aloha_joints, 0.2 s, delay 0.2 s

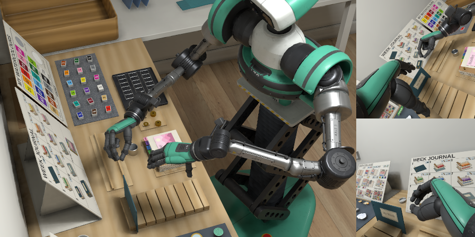R joints 22 26 -23 105 21 -29 55, 613 -86 144, 47 68 -57, 87 -25 42, 3, tips 15 39 123, 23 57 124, 6 57 124, -10 40 62, -21 39 56. L joints 70 52 -58 106 84 -54 -9, 539 90 206, 12 -19 -98, -56 80 -22, 96, tips 15 12 123, 21 -106 124, 4 -106 125, -13 -107 122, -28 -104 102. Torso joints 243. Base. Camera 1242 1022 1553, -44 -56 -70, -79 61 1
[1.223, 0.904, -1.013, 1.842, 1.464, -0.949, -0.149, 1.00, 0.015, 0.012, 0.123, 0.021, -0.106, 0.124, 0.004, -0.106, 0.125, -0.013, -0.107, 0.122, -0.028, -0.104, 0.102, 0.384, 0.450, -0.396, 1.826, 0.372, -0.499, 0.965, 0.03, 0.015, 0.039, 0.123, 0.023, 0.057, 0.124, 0.006, 0.057, 0.124, -0.010, 0.040, 0.062, -0.021, 0.039, 0.056, 0.243, 0.000, 0.000, 0.000]

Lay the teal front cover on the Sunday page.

[1.222, 0.903, -1.014, 1.842, 1.463, -0.948, -0.150, 1.00, 0.015, 0.012, 0.123, 0.021, -0.106, 0.124, 0.004, -0.106, 0.125, -0.013, -0.107, 0.122, -0.028, -0.104, 0.102, 0.414, 0.477, -0.444, 1.701, 0.680, -0.380, 1.032, 0.12, 0.015, 0.034, 0.125, 0.024, 0.060, 0.126, 0.006, 0.060, 0.126, -0.010, 0.041, 0.065, -0.021, 0.039, 0.058, 0.243, 0.000, 0.000, 0.000]
